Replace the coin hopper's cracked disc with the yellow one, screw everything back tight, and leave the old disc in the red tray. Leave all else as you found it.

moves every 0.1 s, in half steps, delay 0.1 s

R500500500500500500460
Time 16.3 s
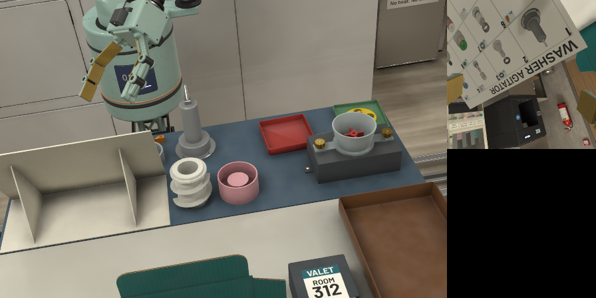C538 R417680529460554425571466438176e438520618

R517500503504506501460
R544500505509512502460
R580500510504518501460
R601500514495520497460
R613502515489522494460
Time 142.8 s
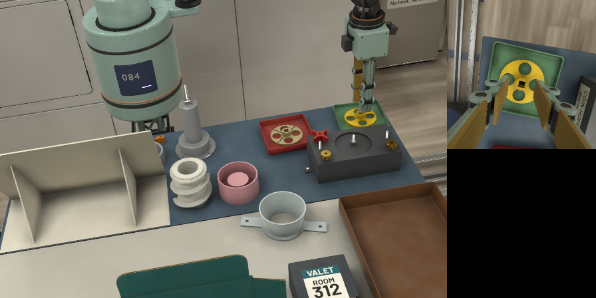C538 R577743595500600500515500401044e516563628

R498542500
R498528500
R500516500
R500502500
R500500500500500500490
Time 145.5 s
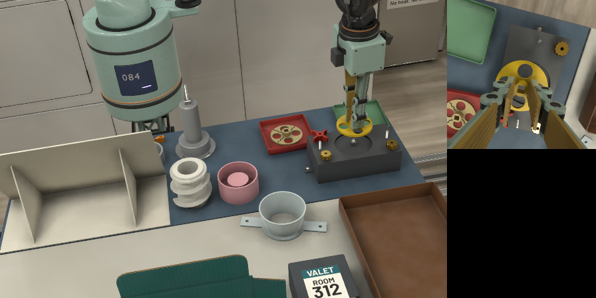C538 R564723550500600502523502403022e497560605

hold
hold
R500502502498500500500
hold
hold
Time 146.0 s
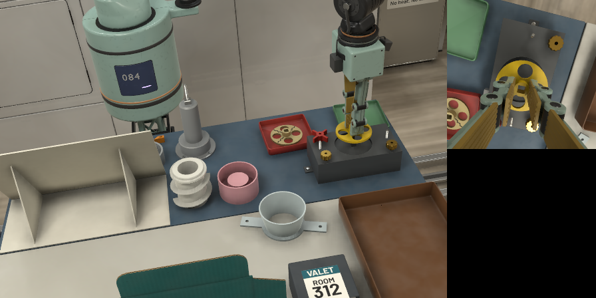C538 R563725549500600500523500403022e498560606

hold
R502502500
R502504500500502500500
R500508500
R500510500
R500512500
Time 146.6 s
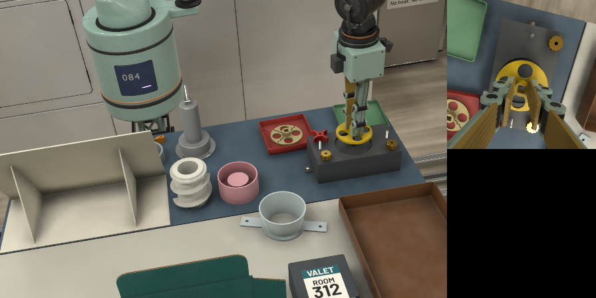C538 R563726549500600500522500402022e498561605

R500510500
R500510500
R500510500
R500512500
R500510500
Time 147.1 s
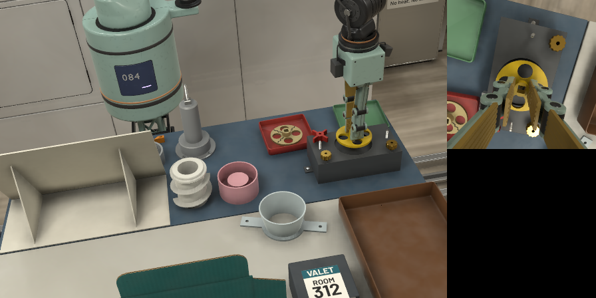C538 R563729549500600500522500402022e499563604

R500510500
R500510500
R500510500
R500510500
R500510500
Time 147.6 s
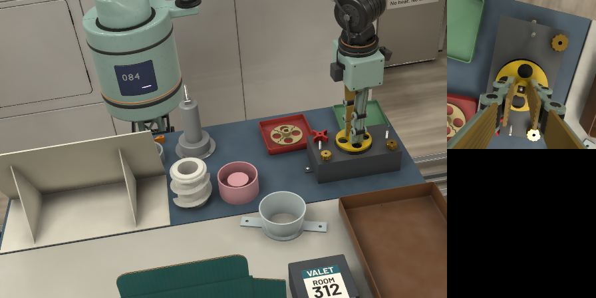C538 R563732549500600500522500402022e500564604

R500512500
R500512500
R500512500
R500510500
R500510500
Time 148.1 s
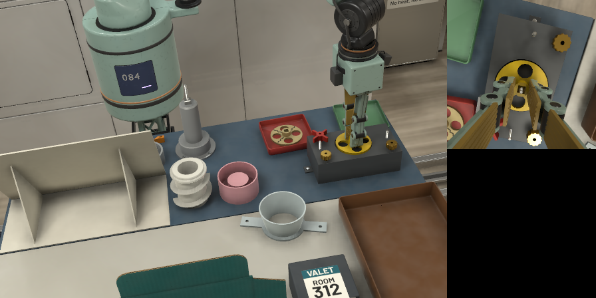C538 R563734549500600500522500402022e501566603

hold
hold
R500502500500500500521
hold
hold
hold
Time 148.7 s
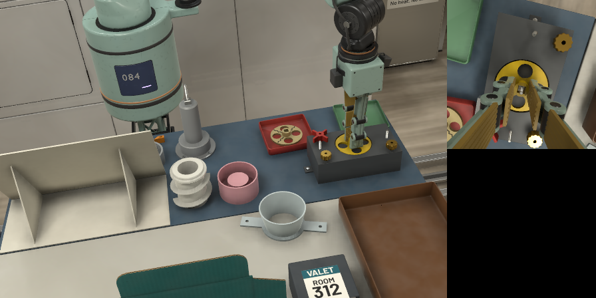C538 R563735549500600500522500402026e501566603

hold
hold
R500500500
R500480500
R498456500500498500500
R493440504500494500500
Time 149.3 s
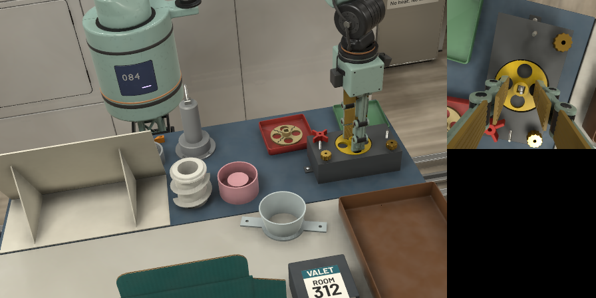C538 R563733549500600500522500402044e500563604

R483444506500486500518
R463464510500474500500
R442484516500460500500
R429500521502450500500
R425504522502448502500
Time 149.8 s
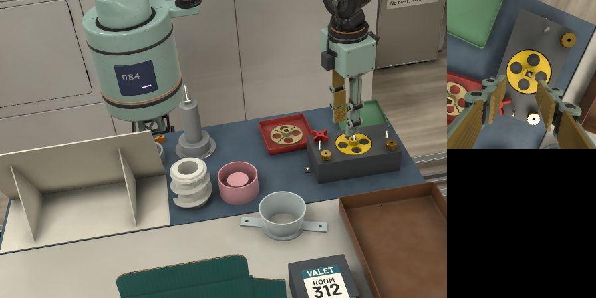C538 R554723552501600499544499410062e491553607

R438504517500456502500
R458504513501470504500
R479502506501484504500
R492500502
hold
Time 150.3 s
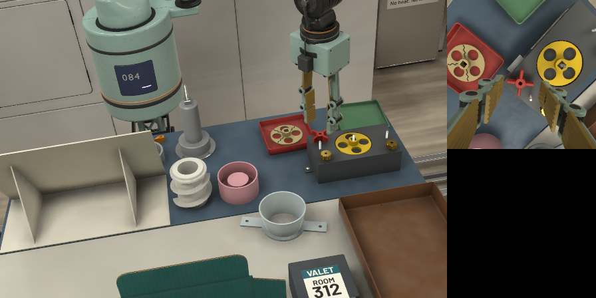C538 R543724555501600499568499427062e487549608

hold
R500522500
R498542500
R498552500
R498542500
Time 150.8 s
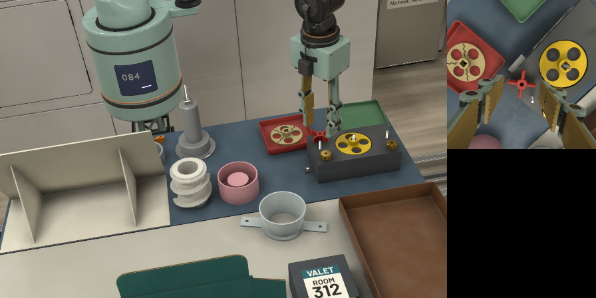C538 R543730555500600500568500427062e490553605

R500528500
R502514500
R500502500
R500500500500500500480
hold
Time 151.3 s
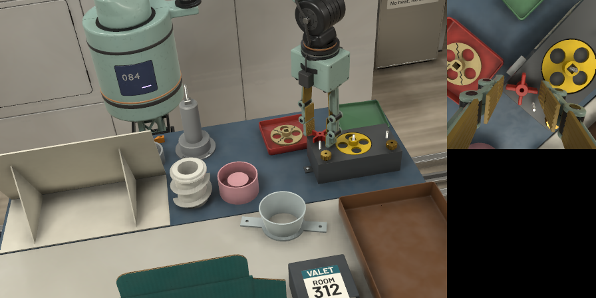C538 R543735555500600500568500426062e491556604

hold
hold
hold
hold
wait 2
R500476500
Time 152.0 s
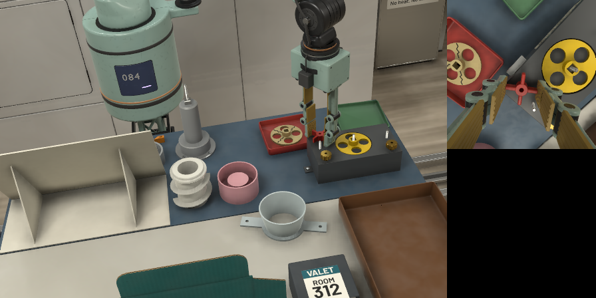C538 R543734555500600500568500426050e491556604

R500452500500498500500
R506446499500488500500
R515464495500474500500
R527486492502454502500
R535494491500438502500
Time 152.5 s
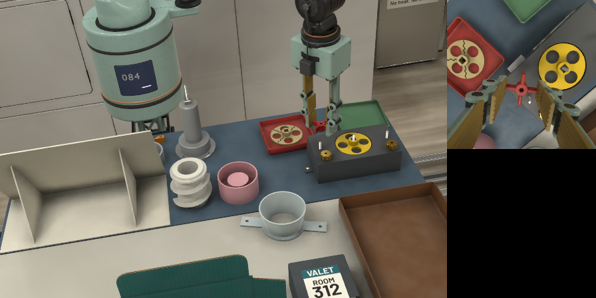C538 R544725555500600500577500436050e489551607

R540502488500428500500
R542504487500426498500
R544502487500424498500
R545502489500424498500
R541502490500426498500
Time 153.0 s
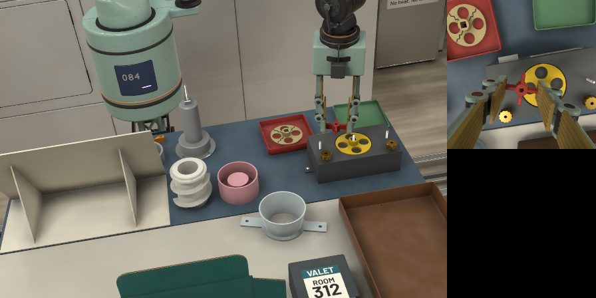C538 R555725551499600501600501496050e495557606

R538504488500430498500
R531502490500442498500
R523500493500458498500
R514500497500478498500
hold
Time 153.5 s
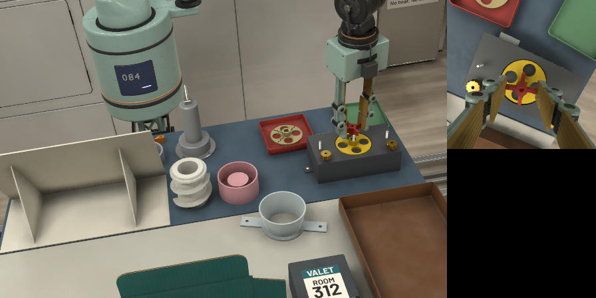C538 R563726549499600501589501546050e498561605

R500500500498500498500
hold
hold
hold
R500504500
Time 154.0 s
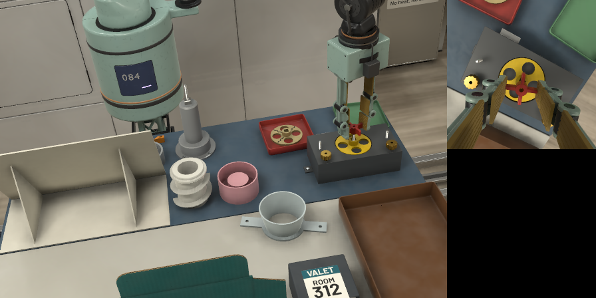C538 R563726549500600500588501547050e498560606

R500506500
R500508500
R500508500
R500510500
R500512500
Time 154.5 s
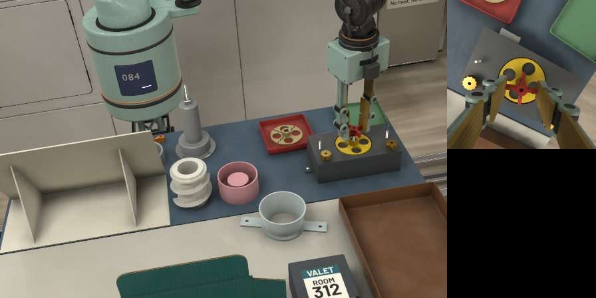C538 R563728549499600500588501547050e499562605

R500510500
R500510500
R500510500
R500510500
hold
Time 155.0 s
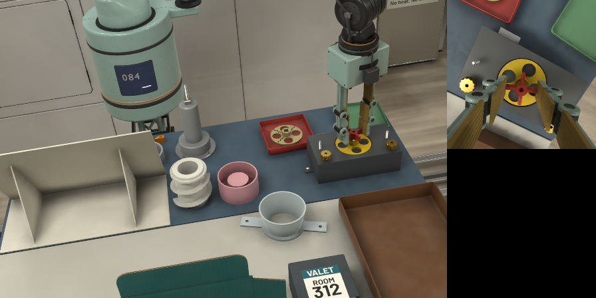C538 R563730549500600500588500547050e500563604

hold
R500502500500516500500
R500502500500534500500
R500502500500558500500
R500502500500574500500
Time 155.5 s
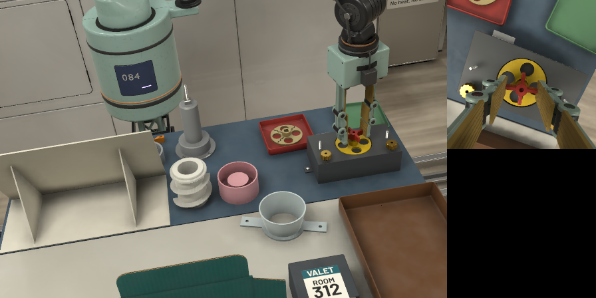C538 R563730549500600500597501526050e500563604

R500502500500582500500
R500502500500584500500
R500502500500586498500
R500502500500586498500
R500502500500584500500
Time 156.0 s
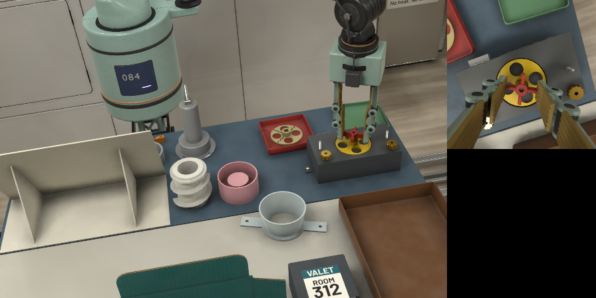C538 R563731549500600500588500452050e500563604

R500502500500584498500
R500502500500584498500
R500502500500584500500
R502502500500584500500
R502502500500584498500
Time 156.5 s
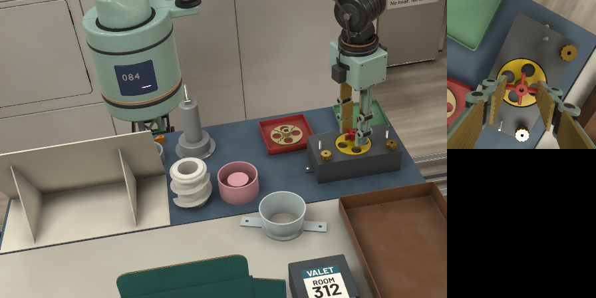C538 R563731549500600500530500405050e500563604

R502502500500584498500
R502502498500584500500
R502502498500584500500
R502502498500584500500
R502502498500584498500
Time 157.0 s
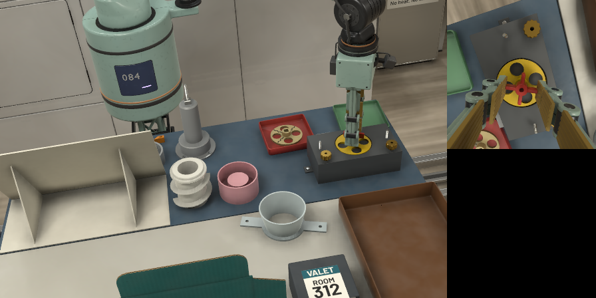C538 R563731549500600500456500410050e500563604

R502502498500584498500
R502502498500584500500
R502502498500584500500
R502502498500586500500
R502502498500586500500
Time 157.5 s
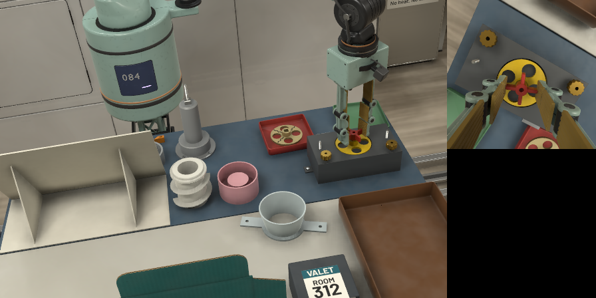C538 R563731549500600500406500466050e500563604

R502502498500584500500
R500502498498584500500
R500502498498584500500
R500502498500584500500
R500502498500584500500
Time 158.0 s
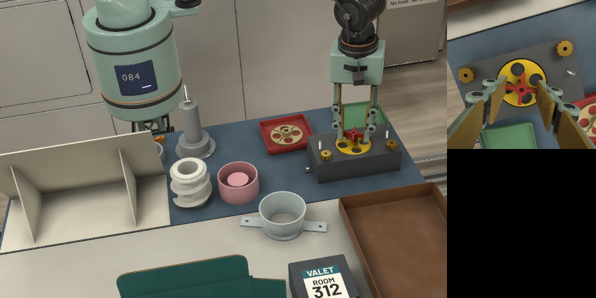C538 R563731549500600500409500541050e500563604

R500502498500584500500
R500502498500584500500
R500502498500584500500
R500502498498584500500
R500502498500584500500
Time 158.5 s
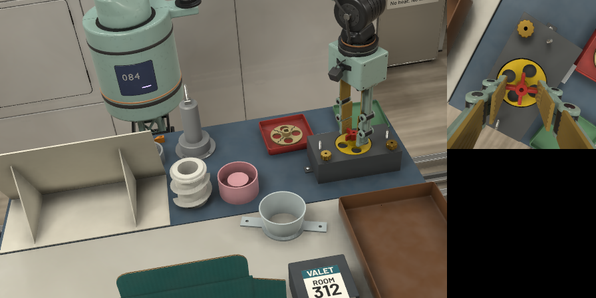C538 R563731549500600500462500593050e500563604

R500502498500584500500
R500502498500584500500
R500502498500584500500
R500502498500584500500
R500502498500562500500
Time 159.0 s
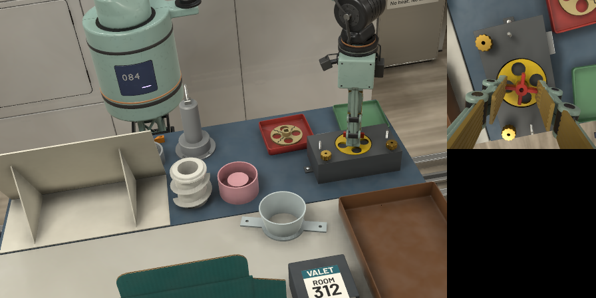C538 R563731549500600500537500593050e500563604

R500502498500530500500
hold
hold
R500500500500500500500
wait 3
R500500500500500500510
R500500500500500500509
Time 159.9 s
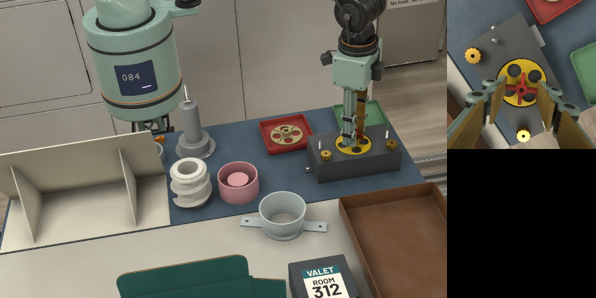C538 R563731549500600500549500587050e500563604

hold
hold
R500500500500496500500
R500500500500468500500
R500500498500434500500
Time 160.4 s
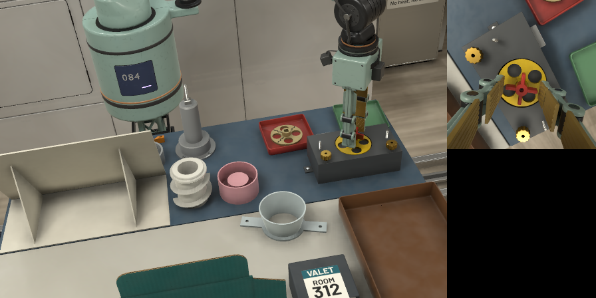C538 R563731549500600500542500591060e500563604

R500502498500416500500
R500502500500414500500
R500500500500414500500
R500498500500414500500
R500500500500414500500
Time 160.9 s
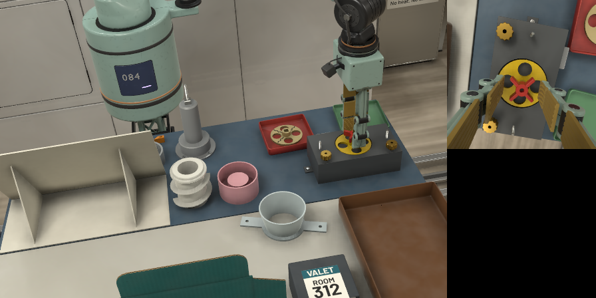C538 R563731549500600500467500594060e500563604

R500500500500416500500
R500500500500416500500
R500500500500414500500
R500500500500414500500
R500500500500414500500
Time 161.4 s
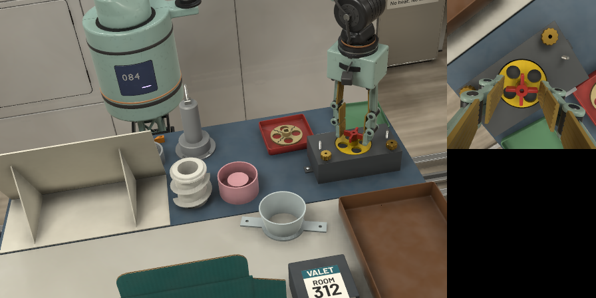C538 R563731549500600500410500544060e500563604

R500500500500414500500
R500500500500414500500
R500500500500414500500
R500500500500416500500
R500500500500416500500
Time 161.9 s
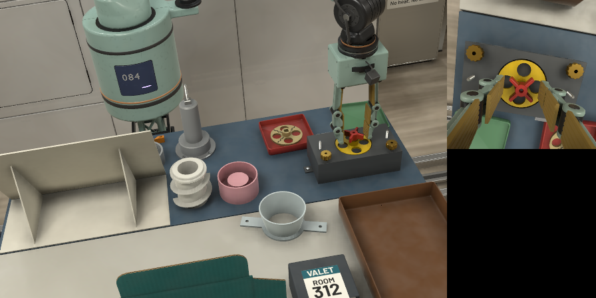C538 R563731549500600500405500468060e500563604

R500500500500414500500
R500500500500414500500
R500500500500414500500
R500500500500414500500
R500500500500414500500
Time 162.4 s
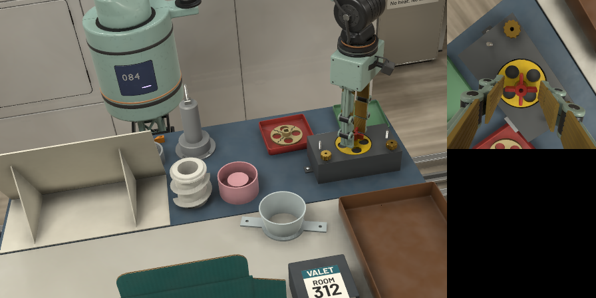C538 R563731549500600500455500411060e500563604

R500500500500414500500
R500500500500416500500
R500500500500416500500
R500500500500414500500
R500500500500414500500
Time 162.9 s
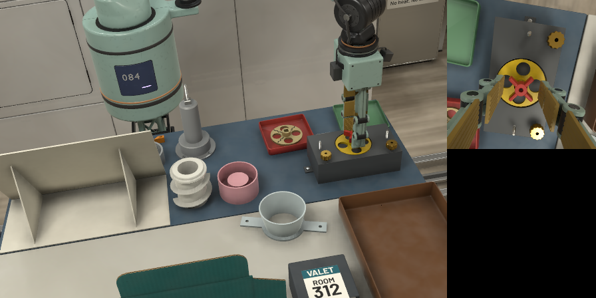C538 R563731549500600500530500405060e500564604

R500500500500414500500
R500500500500414500500
R500502500500422500500
R500500500500444500500
R500500500500468500482
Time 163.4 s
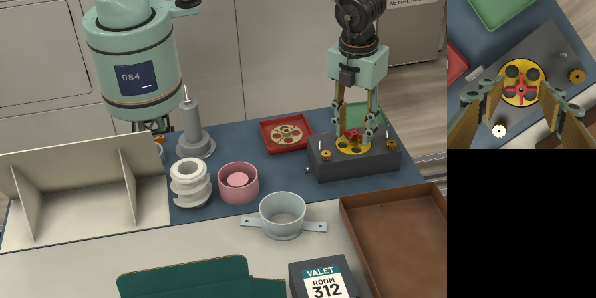C538 R563731549500600500584501446060e500564604

hold
hold
hold
hold
hold
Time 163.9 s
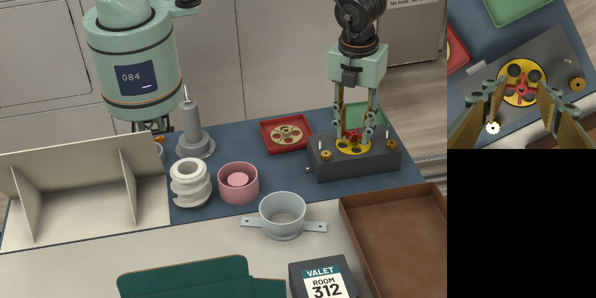C538 R563731549500600500587501451050e500564604

R500500500500504498500
R500500500500518498500
R500500500500538500500
R500500500500560500500
R502500500500576498500
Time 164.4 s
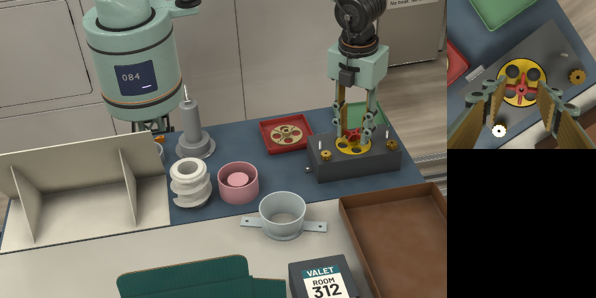C538 R563731549500600500572501431050e500564604

R502500500500584498500
R502500500500584500500
R502500500500584500500
R502500500500586500500
R502500500500586500500
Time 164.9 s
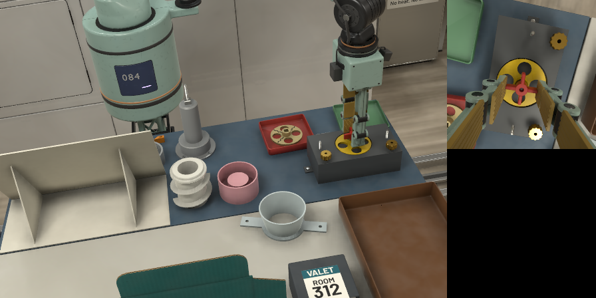C538 R563731549500600501504501400050e500564604

R502500498500584500500
R502500498498584500500
R502500498498584500500
R502500498500586500500
R502500498498586500500
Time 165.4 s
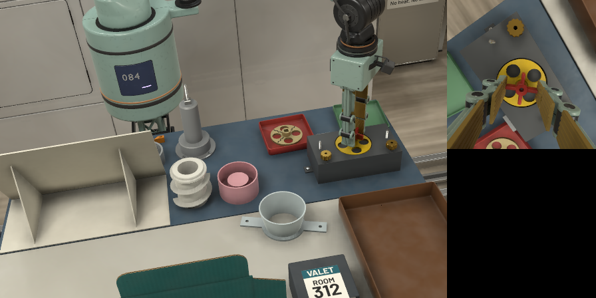C538 R563731549500600501433501426050e500563604

R502500498498584500500
R502500498500584500500
R502500498498584500500
R502500498498584500500
R502500498500584500500
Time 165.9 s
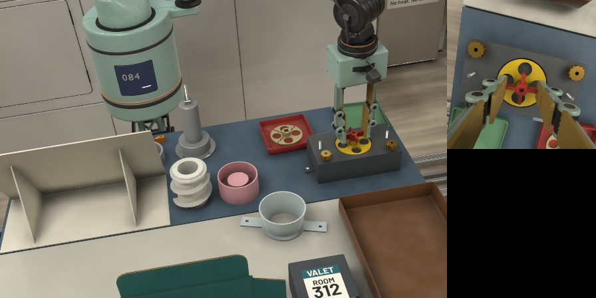C538 R563731549500600500400500493050e500563604

R502500498500586500500
R499500496500586500500
R500500498500584500500
R500500498500584500500
R500500498500584500500
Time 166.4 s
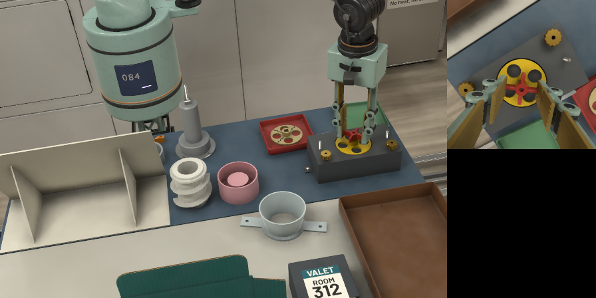C538 R563731549500600500423500564050e500563604

R500500498500586500500
R500500498500586500500
R500500498500584500500
R500500498500584500500
R500500498500584500500
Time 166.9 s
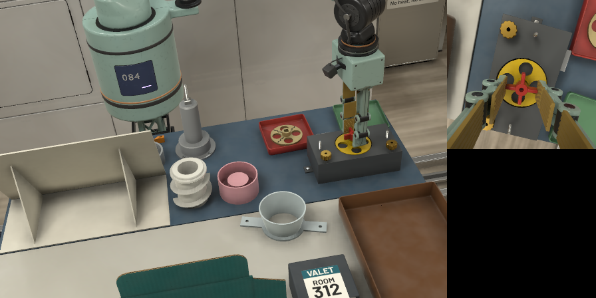C538 R564731549500600500490500599050e500563604

R498500498500586500500
R498500498500586500500
R498500498500566500500
R498500498500534500500
hold
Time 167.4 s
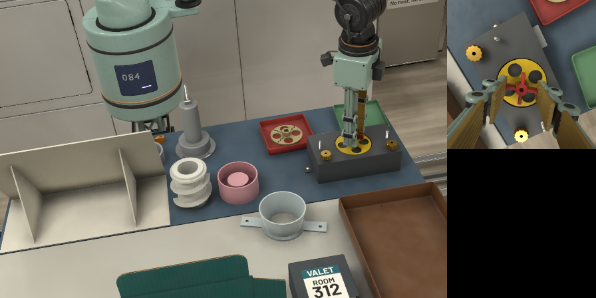C538 R563731549500600500549501587050e500563604

hold
R500500498502498500510
hold
hold
hold
